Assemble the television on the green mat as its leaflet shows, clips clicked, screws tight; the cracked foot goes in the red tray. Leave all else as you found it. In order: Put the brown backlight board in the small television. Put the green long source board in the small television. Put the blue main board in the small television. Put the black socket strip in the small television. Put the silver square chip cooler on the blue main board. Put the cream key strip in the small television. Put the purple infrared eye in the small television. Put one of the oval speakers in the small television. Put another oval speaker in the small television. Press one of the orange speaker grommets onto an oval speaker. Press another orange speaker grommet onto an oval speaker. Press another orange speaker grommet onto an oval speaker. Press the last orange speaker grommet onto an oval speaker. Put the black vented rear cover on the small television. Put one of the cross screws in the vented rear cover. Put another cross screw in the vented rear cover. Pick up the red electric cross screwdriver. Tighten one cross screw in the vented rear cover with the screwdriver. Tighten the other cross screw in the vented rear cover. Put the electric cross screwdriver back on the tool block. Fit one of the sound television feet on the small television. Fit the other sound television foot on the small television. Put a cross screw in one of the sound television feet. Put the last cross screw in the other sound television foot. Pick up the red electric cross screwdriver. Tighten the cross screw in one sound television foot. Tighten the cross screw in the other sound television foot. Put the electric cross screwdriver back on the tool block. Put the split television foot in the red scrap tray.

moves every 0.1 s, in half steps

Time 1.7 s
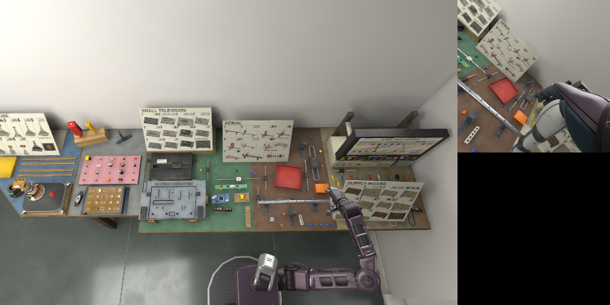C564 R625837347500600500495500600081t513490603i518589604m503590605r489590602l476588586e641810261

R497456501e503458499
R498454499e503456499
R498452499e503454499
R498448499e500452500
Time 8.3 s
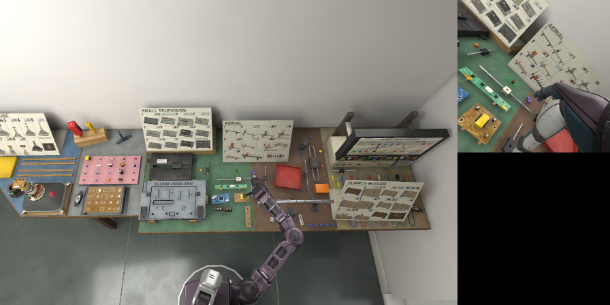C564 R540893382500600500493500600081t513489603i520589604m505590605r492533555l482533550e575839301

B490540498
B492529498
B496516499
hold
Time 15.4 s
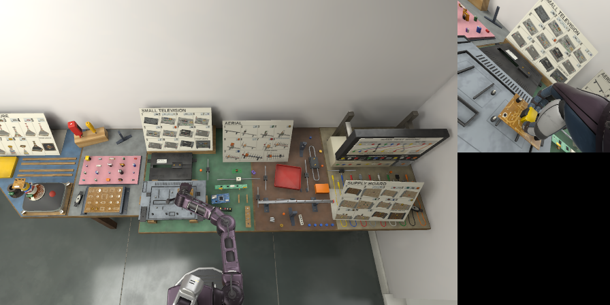C564 R443899376501600500498500600021t512523604i519557605m505557605r491536547l482535543e502847317

R488538498
R496526498
R499512497
R501504498
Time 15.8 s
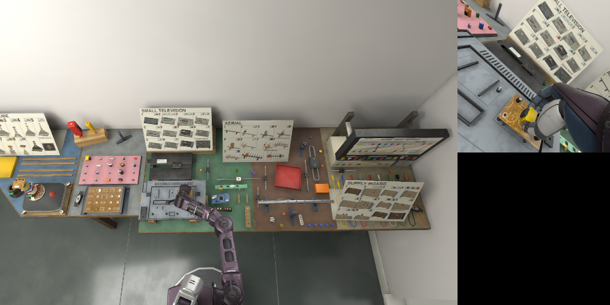C564 R442905376501600500498500600021t512523604i519556605m505557605r491536547l482535543e499851316

hold
R501498498500502500500
hold
hold
hold
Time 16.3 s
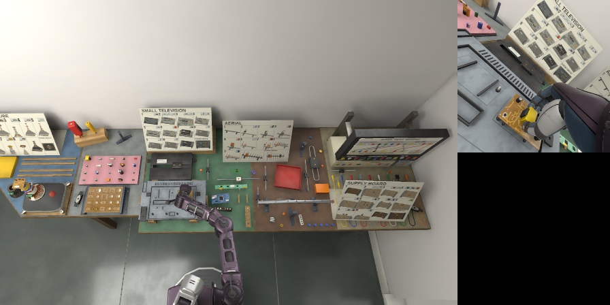C564 R442905376501600500498500600021t512523604i519556605m505557605r491536547l482535543e500851316

hold
R496500498502500501500
R495502497
hold
R499504497
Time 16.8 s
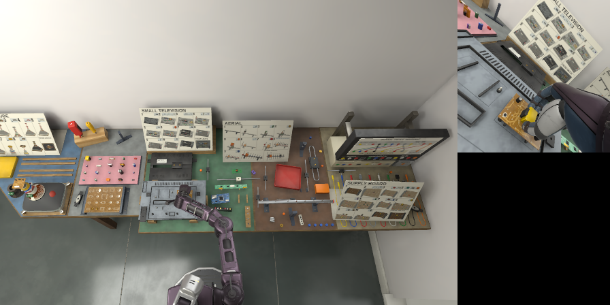C564 R441905376500600500499500600021t512523604i519556605m505557605r491536547l482535543e499851316

R499504497e499496502
R501506498
R498506499
R498506499
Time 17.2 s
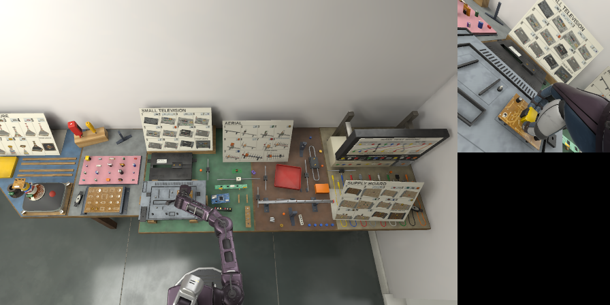C564 R442907376500600500499500600021t512523604i519556605m505557605r491536547l482535543e499851316

R499506497
R499506497
R501506498
R498506499
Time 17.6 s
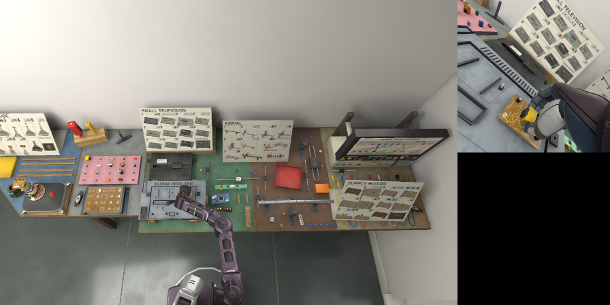C564 R442908376500600500498500600021t512523604i519556605m505557605r491536547l482535543e499852316

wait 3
Rt500507499i500497500m500496499
Rt500500501i500499500m500499500
Rt500498500i500502500m500502500
R499502497t500496500i500504500m500504500
Rt500494499i500507500m500507500r500500501l500500501
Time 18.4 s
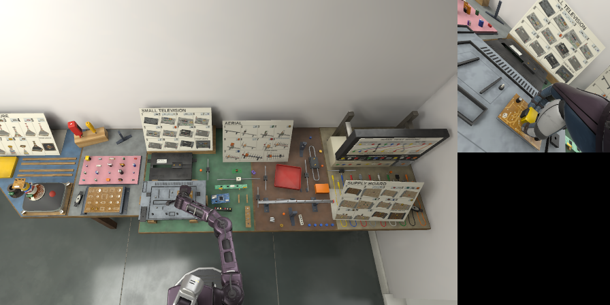C564 R441909376500600500498500600026t512520605i519559605m505559605r491536547l482535543e498852316

Ri500505500m500505500r500498505l500500503
Ri500502500r500499504l500499503
Rt501499500r500498504l501498505
R499494497r500499504l500499503
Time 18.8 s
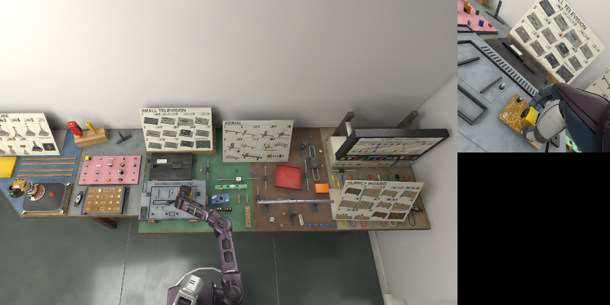C564 R441909376500600500498500600036t512515604i519563605m505563605r491534551l482534546e498852316

R499488497r500500504
R501474498l500500501
R501456498
R498444499r500500501
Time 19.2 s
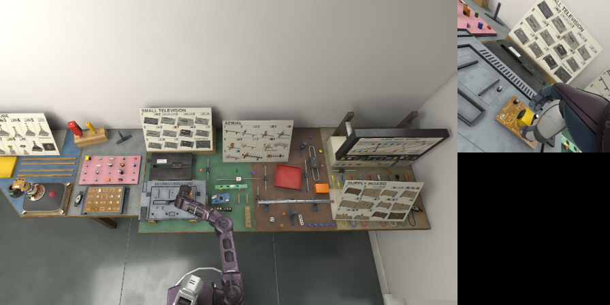C564 R442905376500600500499500600035t513515604i519563605m505563605r491534555l482534549e500850316

R496440498500498500500l501500501
R498450499
R499462497
R501478498l500499501
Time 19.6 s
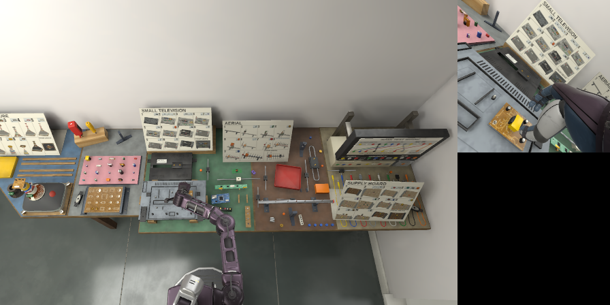C564 R441896376500600501498499600035t513515604i519563605m505564605r491534556l482534549e501845318

hold
hold
hold
Ri500502500m500499500
Rt500494501i499508501m500491496
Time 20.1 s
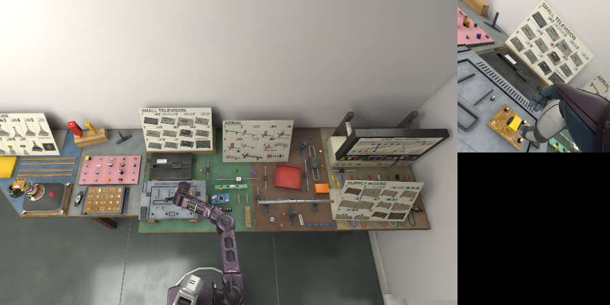C564 R442894376500600500498500600036t513515604i519564606m505563605r491534556l482533550e502845318

Rt500485501i497517501m499481483
Rt500478499i495519499m500476467
Rt500480498i495518497m501483463
Ri496510497m501492478
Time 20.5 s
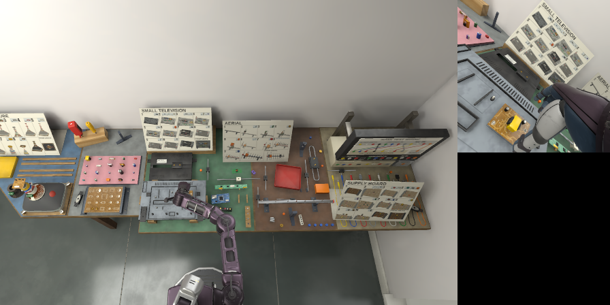C564 R442894376500600500498500600057t513492604i514586605m505537569r491534556l482533550e502845318

hold
Rm500500496
hold
hold
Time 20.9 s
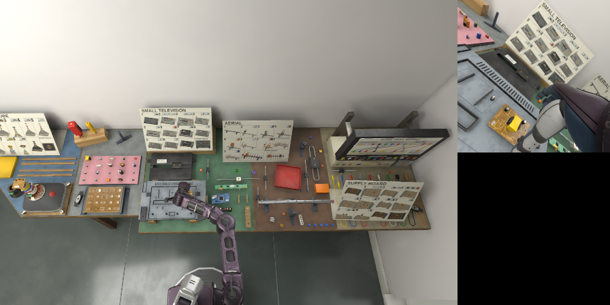C564 R442894376500600500498500600061t513489603i513589604m505537562r491534556l482533550e502845318

hold
R506500497500496500500t500503501i500497501
R513502496501490498500t500509500i499488497e523492503
R532504494504480497500t500511497i500482489e550496504
R549504492505470496500t500512492i500485487
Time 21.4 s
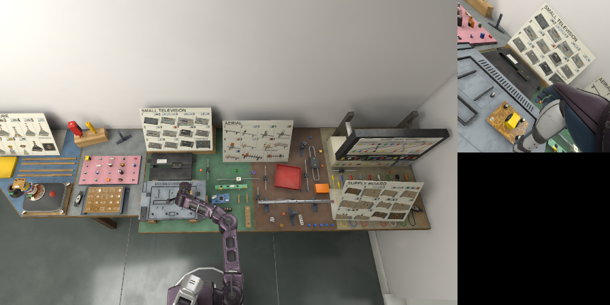C564 R444894375501600501491499600046t513498604i512575601m505537562r491534556l482533550e506844318

R566506489505458494500t500512487i501490491
R577508486505450494500t500511490i500497497
R582508486507448495500i500497500
R583508484507448495500t500503498i500498500e604490478
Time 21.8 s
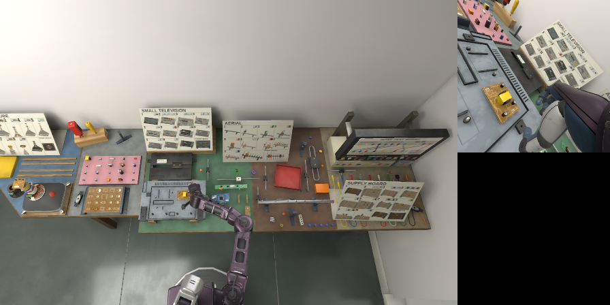C564 R458896373504600506462495592028t513511592i513567592m505537562r491534556l482533550e525845316

R584508485506446492500t500502499i500499500
R582508486505446494500t500504499i500497499m500500499r500500499l500500499
R583510487505446494500t500502500i500499500m500500501r501500500l501500500
R584510485505446494500m500500501
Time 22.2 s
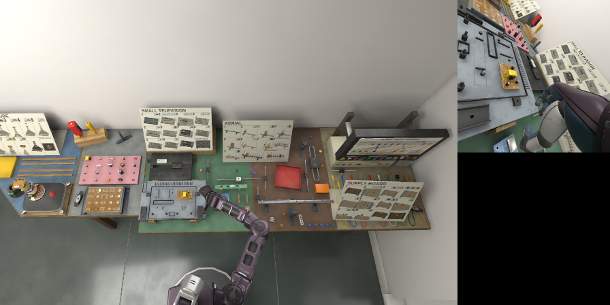C564 R475898371505599513431494573023t513514591i513564591m505537562r492534555l482533550e543842311

R584510485506446492500i500501500
R583508487506446492500r499500500
R581508488508448493500m500500499r499500500
R582508486508446493500
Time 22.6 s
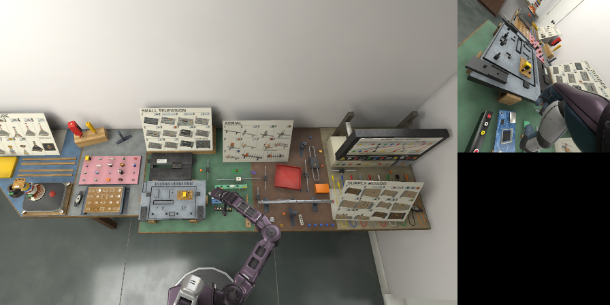C564 R489899369504598518412495548024t513514591i513565592m505537563r492534556l483533550e554841304

R582510486506446492500
R582508486505446494500
R572508488505452494500
R560506488506460497500e513504489
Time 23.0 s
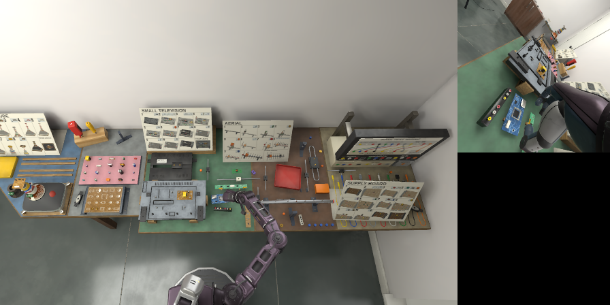C564 R506901367501597523401498515024t513514591i513565591m505537562r491534556l483533550e560844299

R543504491505470496500e505504494
R525502495504480497500e502502496
R511502497
hold
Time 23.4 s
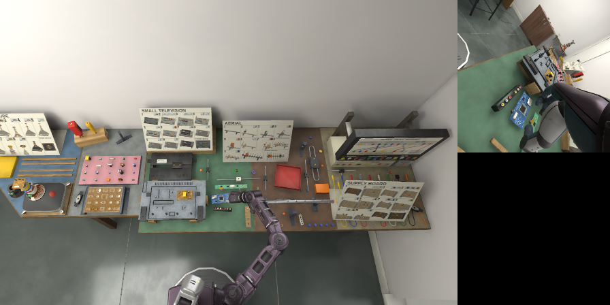C564 R513902365498596526400499496024t513514591i513565591m505537562r491534556l483533550e560845298

hold
hold
B504500500
B515502499
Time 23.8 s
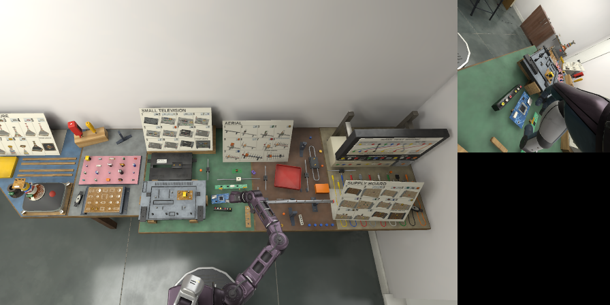C564 R514902366499596527400500496024t513514591i513565591m505537562r491534556l483533550e560845298

B531504499
R496504507498500499500 B544505498
B551505498
R498502504 B550505498
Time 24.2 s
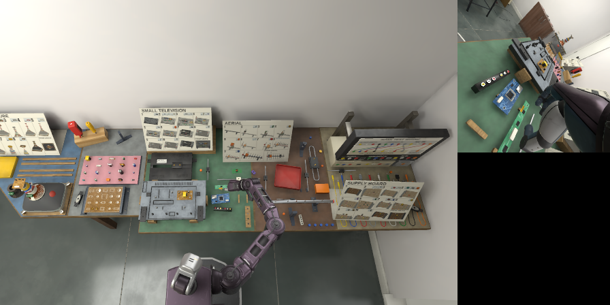C564 R512903385499597526400500496024t513514591i513565591m505537562r491534556l483533550e558845314

B542505499
B529504499
B513502499
hold
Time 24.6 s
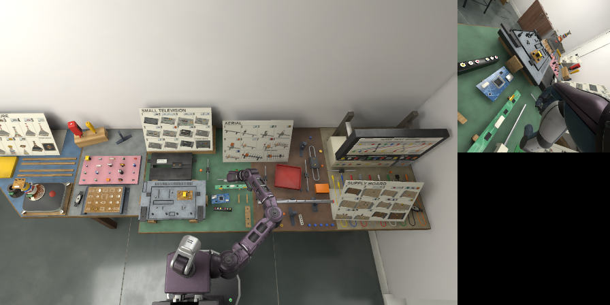C564 R511903396499597526400500497024t513514591i513565591m505537562r491534556l483533550e557845327

hold
hold
hold
hold
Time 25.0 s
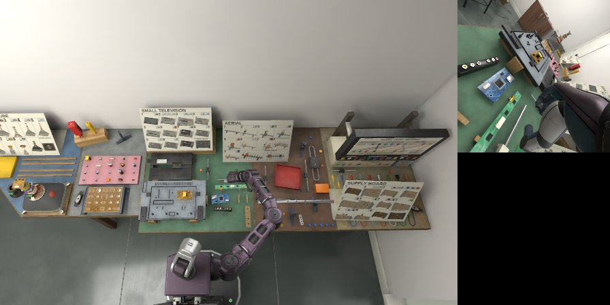C564 R511902395499597526400500497024t513514591i513565591m505537562r491534556l483533550e557845326

hold
hold
hold
hold
hold
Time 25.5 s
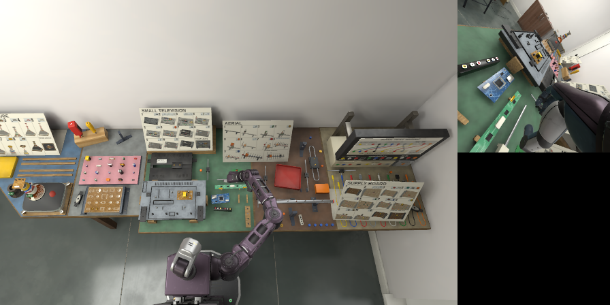C564 R511902395499597526400500497024t513514591i513565591m505537562r491534556l483533550e557845327

hold
hold
R498508499
R498520499
R499540502
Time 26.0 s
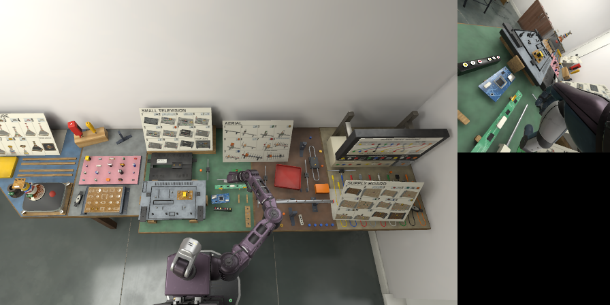C564 R511905395499597526400500497024t513514591i513565591m505537562r491534556l483533550e556846327

R499558502
R500576504500498500500
R500586504
R499580502
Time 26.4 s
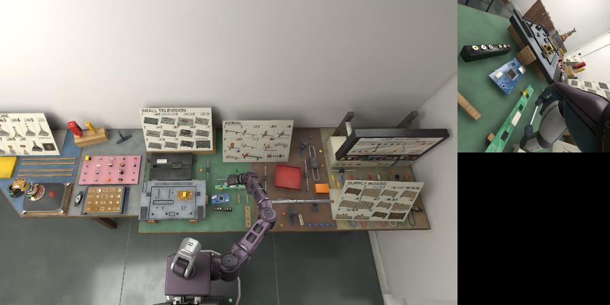C564 R511918396498597526400499496024t513514591i513565591m505537562r491534556l483533550e551854328

R498566499
R498544499
R498526499
R498512499
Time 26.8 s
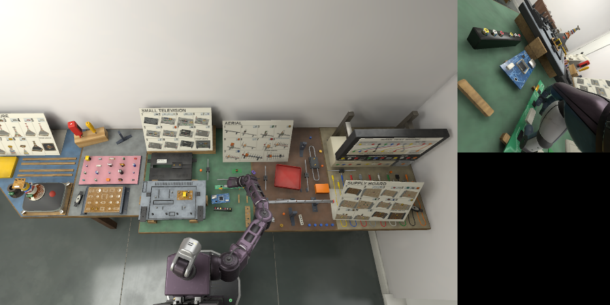C564 R511928396498597526400499496024t513514591i513565591m505537562r491534556l483533550e547860329

hold
R499500497
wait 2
R501500498
R502500496499500497500
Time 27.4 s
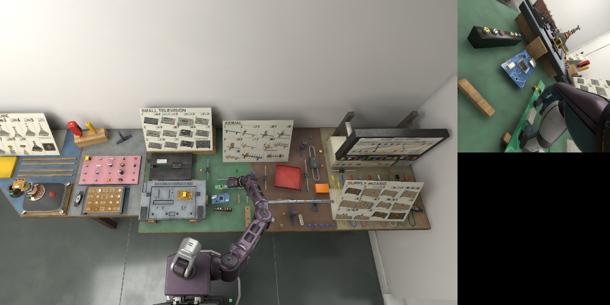C564 R511928396499597526400500496024t513514591i513565591m505537562r491534556l483533550e547860329

hold
hold
hold
Rt501505500i500495501
hold
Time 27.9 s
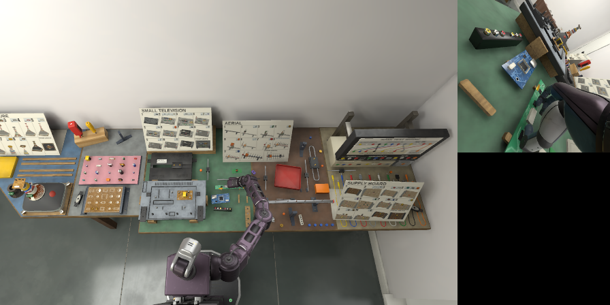C564 R511928396499597525400500496023t513515591i513564591m505537562r491534556l483533550e547860329

Ri501495500
Rt500497499i501495500
Ri501495500
Ri501495500
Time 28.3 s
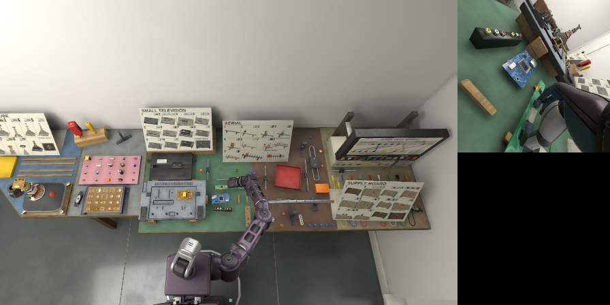C564 R512929396499597525400500496019t514516590i514557591m505537562r491534556l483533550e547860329

Ri500495500
Ri500495500
Ri500496500
Ri501496500
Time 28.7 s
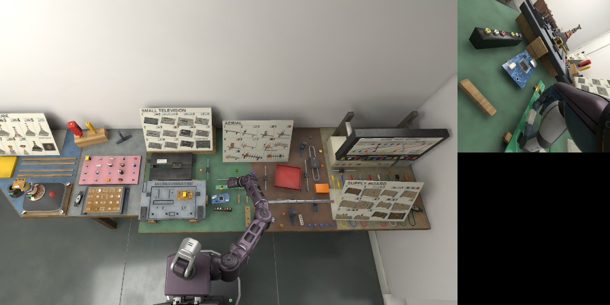C564 R511928396499597525400501496018t513514590i515552591m505537562r491534556l483533550e547860329

Ri501496500
Ri501495500
Rt500503500i500498499l500500499
Rt500507499i500496497m500500498r500500498l500500498
